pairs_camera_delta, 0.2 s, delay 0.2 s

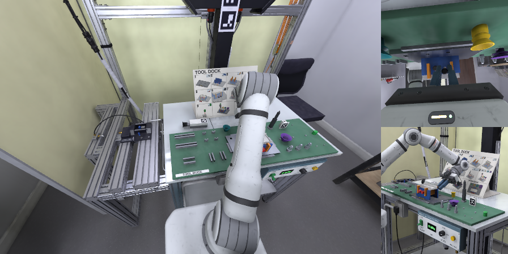R 317 13 694, 14 96 -26, 99 -12 12, 15. Camera 562, 0 -72 -70

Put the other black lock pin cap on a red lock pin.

position x=+1 y=+13 z=+0 rotation rx=-0.3 ry=+0.0 rz=+0.0 grip=-15
